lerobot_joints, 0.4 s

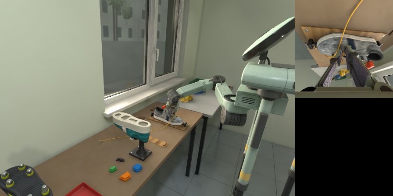R joints 67 107 -93 127 -107 97 -39, 666 -150 867, 23 -51 -82, 97 19 16, 13. Torso joints 620. Base. Camera 157 1003 1439, 51 -79 -33, -83 -55 3
{"j1.pos": 67.3, "j2.pos": 106.7, "j3.pos": -93.1, "j4.pos": 127.0, "j5.pos": -106.7, "j6.pos": 97.3, "j7.pos": -39.0, "grip.pos": 11, "t1.pos": 620.4, "forward.pos": 0.0, "left.pos": 0.0, "turn_left.pos": 0.0}

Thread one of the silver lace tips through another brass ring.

{"j1.pos": 59.3, "j2.pos": 109.2, "j3.pos": -104.3, "j4.pos": 130.5, "j5.pos": -116.9, "j6.pos": 100.8, "j7.pos": -38.3, "grip.pos": 11, "t1.pos": 620.4, "forward.pos": 0.0, "left.pos": 0.0, "turn_left.pos": 0.0}
